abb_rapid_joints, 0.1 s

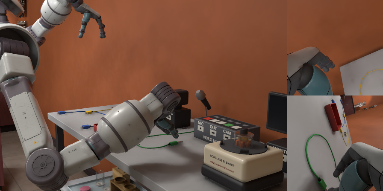R joints 18 43 44 108 91 -87 -100, 543 -602 56, 64 -7 -76, 17 98 5, 16, tips 22 32 153, 23 83 155, 8 54 93. L joints 123 33 -54 116 70 -115 70, 640 58 428, 0 0 -100, -100 0 0, 119, tips 21 14 152, 30 -130 154, 6 -130 154. Torso joints 401. Base. Camera -453 -1498 462, 67 71 -19, 73 -69 0
T_ROB_R: MoveAbsJ [17.8,42.6,43.6,108.0,91.3,-86.6,-100.2], vmax, fine, tool0;
T_ROB_R: g_MoveTo 16.0;
T_ROB_R: Set_thumb [21.7,32.4,153.1];
T_ROB_R: Set_index [23.1,83.4,154.6];
T_ROB_R: Set_middle [8.3,54.2,93.1];
T_ROB_L: MoveAbsJ [123.3,33.1,-54.2,116.2,70.3,-115.0,70.0], vmax, fine, tool0;
T_ROB_L: g_MoveTo 119.0;
T_ROB_L: Set_thumb [21.5,13.6,151.9];
T_ROB_L: Set_index [29.9,-129.6,153.6];
T_ROB_L: Set_middle [5.8,-130.1,154.5];
Set_torso [401.3];
Set_base [0.0,0.0,0.0];

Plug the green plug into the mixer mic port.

T_ROB_R: MoveAbsJ [17.6,41.1,42.0,106.8,89.7,-84.8,-102.3], vmax, fine, tool0;
T_ROB_R: g_MoveTo 16.1;
T_ROB_R: Set_thumb [21.5,32.7,153.1];
T_ROB_R: Set_index [23.2,83.6,154.6];
T_ROB_R: Set_middle [8.3,54.2,93.7];
